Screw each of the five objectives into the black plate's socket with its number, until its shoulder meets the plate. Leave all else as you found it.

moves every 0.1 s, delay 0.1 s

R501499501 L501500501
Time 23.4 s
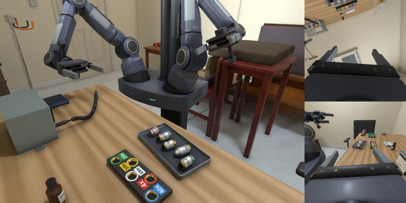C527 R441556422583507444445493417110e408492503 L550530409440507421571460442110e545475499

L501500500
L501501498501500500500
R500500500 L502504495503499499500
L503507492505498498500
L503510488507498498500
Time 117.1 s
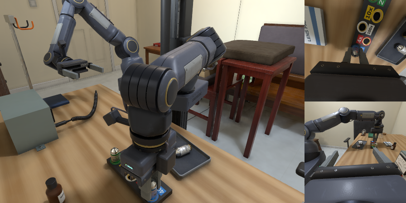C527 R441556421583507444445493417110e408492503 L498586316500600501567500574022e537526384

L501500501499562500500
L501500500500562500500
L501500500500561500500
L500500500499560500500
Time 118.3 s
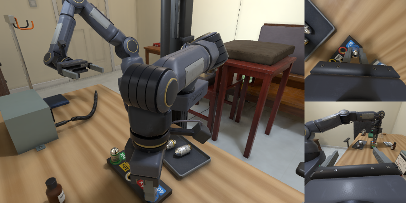C527 R441556421583507444445493417110e408492503 L499586316500600500470500405022e539529383

L500500501500560500500
L500500501500562500500
L500500501500562500500
L500500502500561500500
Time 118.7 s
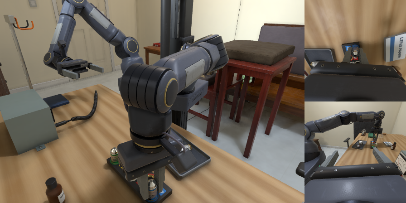C527 R441556421583507444445493417110e408492503 L499587316500600500407500463022e539530383

L500500502500558500510
L500500502500537500507
L500500502500514500500
hold
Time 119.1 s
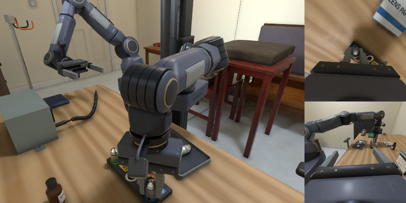C527 R441556421583507444445493417110e408492503 L498587316500600500404500528024e540531382

L501499501
hold
hold
hold
L500499501500476500500
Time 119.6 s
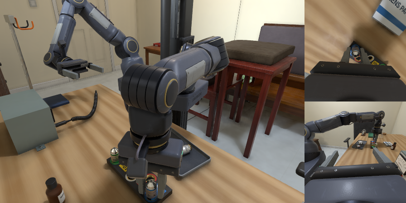C527 R441556421583507444445493417110e408492503 L499587316500600500404500528029e540531382

L500499501500452500500
L500499501500442500500
L500499501500440500500
L500499501500441500500e496495503
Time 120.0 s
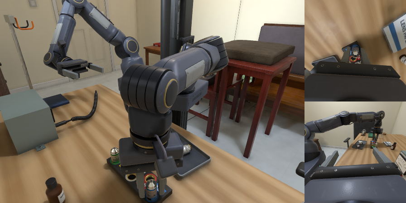C527 R441556421583507444445493417110e408492503 L499587316500600500404500473029e540531383

L500499502499442500500
L500498501499442500500
L501498501500441501500
L500499501500441501500
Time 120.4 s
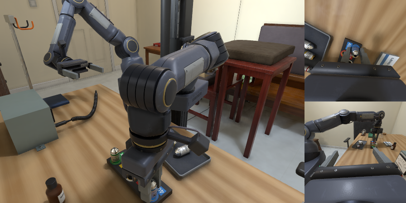C527 R441556421583507444445493417110e408492503 L499587316501600500458500409029e539528383

L501499501500441500500
L500499501500440500500
L500499501500441500500
L500499501500441500500
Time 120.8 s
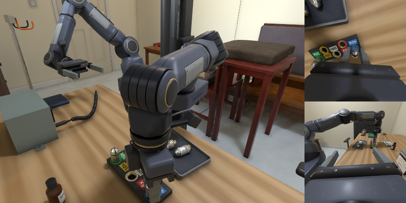C527 R441556421583507444445493417110e408492503 L499587316500600500542500409029e538528383

L500499502500441500500
L500499502500442500500
L500499501500440500500
L500499501500440500500
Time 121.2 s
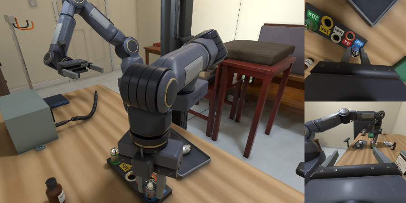C527 R441556421583507444445493417110e408492503 L499587316500600501596500473029e538527384

L500499501500441500500
L501499501500442500500
L501499501500440500500
L501499501500441500500
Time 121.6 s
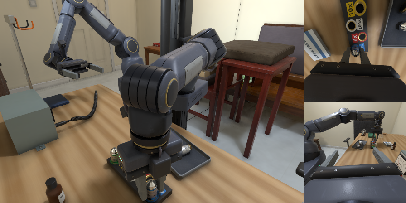C527 R441556421583507444445493417110e408492503 L498587316500600501583500556029e537527384

L500498501500442500500
L500498502500440500500e494496502
L501499501500441500500
L500499501500441500500
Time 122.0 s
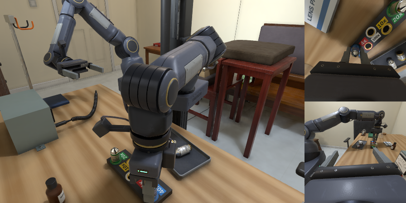C527 R441556421583507444444493417110e408492503 L499586316500600500511500599029e537525385

L500499501500444500488
L500499501500465500500
L501499502500487500500
hold
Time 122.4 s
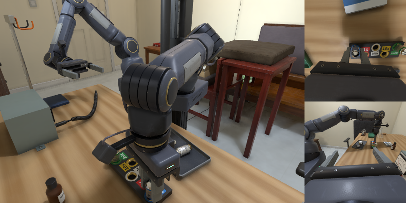C527 R441556421583507444445493417110e408492503 L498586316500600500442500581029e536524385

hold
hold
L501499501500504500494
L501499501500524500500
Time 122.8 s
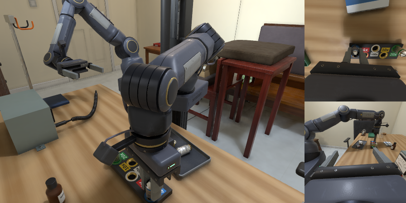C527 R441556421583507444445493417110e408492503 L498586316500600500440500580022e536524385

L501499501500545500500
L501499501500557500500
L501499501500559500500
L501499501500558500500
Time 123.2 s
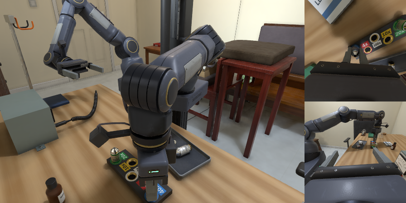C527 R441556421583507444445493417110e408492503 L498586316500600500501500600022e536525385

L501499501500557500500
L501499501499559500500
L501499501499558500500
L501500501500557500500
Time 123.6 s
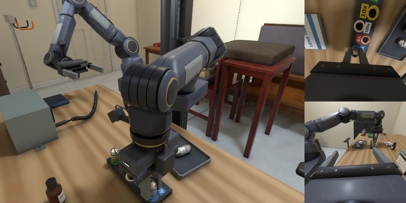C527 R441556421583507444445493417110e408492503 L498586316500600500576500565022e537526384

L501500501500559500500
L501500500499559500500
L500500500499558500500
L500500500499558500500
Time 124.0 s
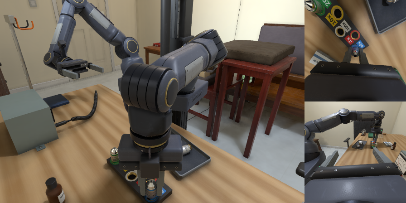C527 R441556421583507444445493417110e408492503 L499586316500600500599500486022e538527384

L500500500500559500500
L500500500500558500500e498501501
L500500501499559500500
L500500501499558500500
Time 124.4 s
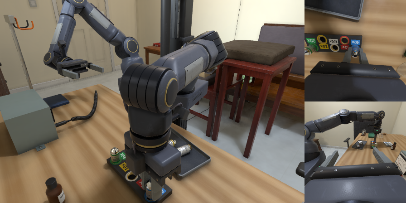C527 R441555421583507444445493417110e408492503 L499586316500600500554500416022e538528383

L500500501500558500500
L500500501500558500500
L500500501500557500500
L500500501500558500500
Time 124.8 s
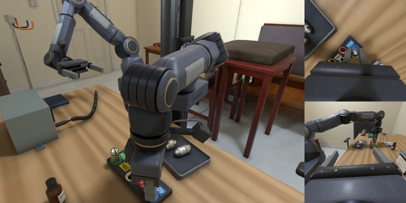C527 R441556421583507444444493417110e408492503 L499586316500600500473500404022e539529383

L500500501500558500500
L500500501500558500500
L500500501500556500500
L500500501500545500500
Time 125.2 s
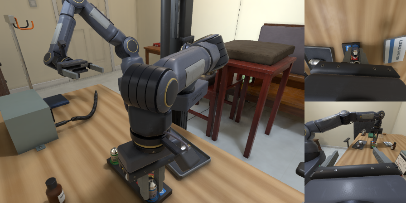C527 R441556421583507444445493417110e408492503 L499587316500600500410500457022e540530383

L500499502500532500500
L500500502500525500500
L500500502500524500500
L500500502500524500500
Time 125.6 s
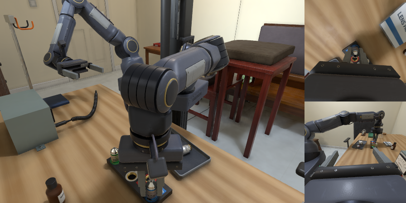C527 R441556421583507444445493417110e408492503 L499587316500600500400500502022e540530383

L500500501500523500500
L500499501500514500500
L500499501500506500500
hold
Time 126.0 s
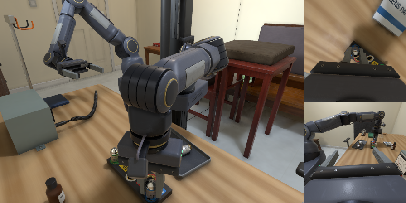C527 R441556421583507444445493417110e408492503 L499587316500600500404500527022e540531382

hold
L500499501500500500511
hold
hold
hold
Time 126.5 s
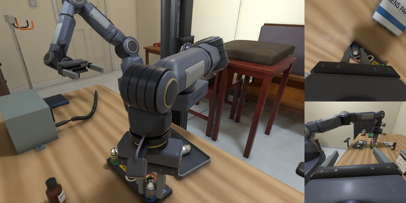C527 R441556421583507444445493417110e408492503 L498587316500600500404500528033e540531382

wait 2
L501495502
L501490502
L501482502500498500500
L502477503500495499500
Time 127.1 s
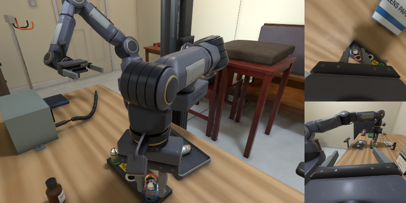C527 R441556421583507444445493417110e408492503 L499585316500600500404500528033e540530383

L504476508501487498500
L508481513501477496500
L512488519502466493500
L515494523502458491500
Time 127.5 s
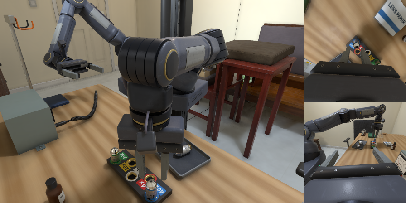C527 R441556421583507444445493417110e408492503 L500576319503600502400503509033e540525384

L515498525500454490500e512485506
L516499526499452489497e511484507
L517499527497452489500
L516500526496452488500
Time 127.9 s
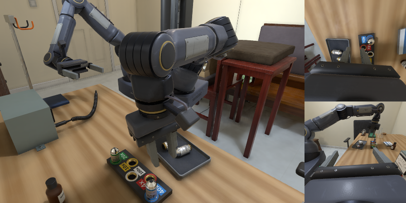C527 R441556421583507444445493417110e408492503 L507575328515599508417517446033e546519386

L516500526495453487500
L516499526494452486500
L516498526492453484500
L516499526491454484500
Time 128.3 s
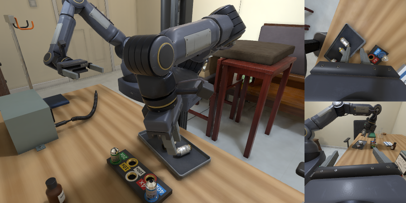C527 R441556421583507444445493417110e408492503 L514575339526596514475521405030e550512390

L514499524490458485500
L513499520491464486500
L508499515493475490500
L506499510495484494500
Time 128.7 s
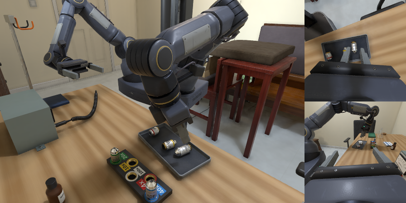C527 R441556421583507444445493417110e408492503 L520575349536591520536506407030e551507393

L503499505498493497500
hold
hold
hold
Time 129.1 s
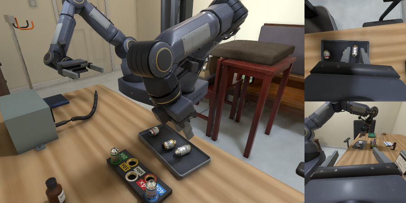C527 R441556421583507444445493417110e408492503 L521575351539590522550500413030e551505394

L500503501
L500507501501500498500
L501515500502500496500
L500521500503500495500
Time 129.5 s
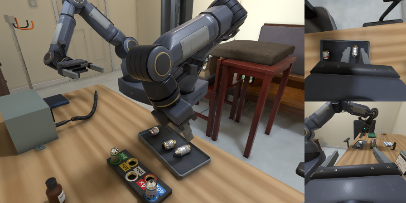C527 R441556421583507444445493417110e408492503 L521577351540589523550500413030e551506393

L501523501503500496500
L501522501502500496500
L501517501
L500512501501500499500
